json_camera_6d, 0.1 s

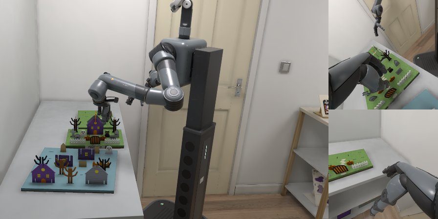R -200 -43 2242, -26 94 -21, -86 -13 49, 96, tips 17 -13 122, 29 106 123, 6 107 125, -18 107 121. L -304 57 1683, -9 93 35, -3 34 -94, 21, tips 16 -28 123, 25 -65 125, 6 -65 125, -13 -40 67. Base. Camera 764, 9 -94 -32
{"right": {"position": [-0.200, -0.043, 2.242], "rotation": [-0.430, -0.307, -0.849, -0.864, -0.134, 0.486], "gripper": 0.096, "thumb": [0.017, -0.013, 0.122], "index": [0.029, 0.106, 0.123], "middle": [0.006, 0.107, 0.125], "ring": [-0.018, 0.107, 0.121]}, "left": {"position": [-0.304, 0.057, 1.683], "rotation": [0.996, 0.091, 0.001, -0.030, 0.345, -0.938], "gripper": 0.021, "thumb": [0.016, -0.028, 0.123], "index": [0.025, -0.065, 0.125], "middle": [0.006, -0.065, 0.125], "ring": [-0.013, -0.040, 0.067]}, "base": [0.000, 0.000, 0.000]}

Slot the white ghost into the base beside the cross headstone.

{"right": {"position": [-0.200, -0.043, 2.242], "rotation": [-0.431, -0.306, -0.849, -0.863, -0.135, 0.487], "gripper": 0.096, "thumb": [0.017, -0.013, 0.122], "index": [0.029, 0.106, 0.124], "middle": [0.006, 0.107, 0.125], "ring": [-0.018, 0.107, 0.121]}, "left": {"position": [-0.286, 0.091, 1.644], "rotation": [0.996, 0.069, 0.062, 0.034, 0.347, -0.937], "gripper": 0.021, "thumb": [0.016, -0.028, 0.123], "index": [0.025, -0.066, 0.125], "middle": [0.006, -0.066, 0.125], "ring": [-0.013, -0.040, 0.066]}, "base": [0.000, 0.000, 0.000]}
